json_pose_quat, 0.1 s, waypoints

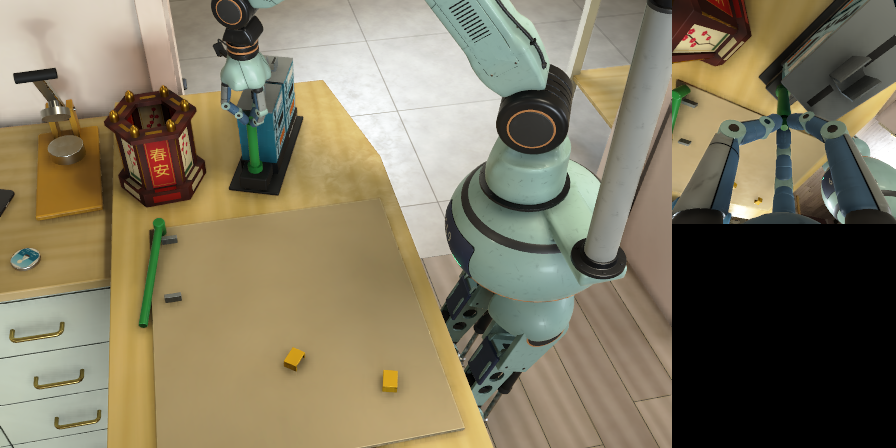R 463 -248 177, -2 0 -100, -100 3 2, 7, tips 0 -11 145, 10 7 146, -10 5 146. Base. Camera 524 940 1046, -14 -70 -70, -98 19 1
{"arm": {"position": [0.463, -0.248, 0.177], "rotation": [0.007, 0.698, -0.716, -0.004], "gripper": 0.007, "thumb": [0.000, -0.011, 0.145], "index": [0.010, 0.007, 0.146], "middle": [-0.010, 0.005, 0.146]}, "base": [0.000, 0.000, 0.000]}

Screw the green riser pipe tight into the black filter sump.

{"arm": {"position": [0.464, -0.249, 0.177], "rotation": [0.004, 0.595, -0.804, -0.001], "gripper": 0.011, "thumb": [0.000, 0.007, 0.134], "index": [-0.015, -0.009, 0.127], "middle": [0.015, -0.007, 0.127]}, "base": [-0.001, 0.000, 0.001]}
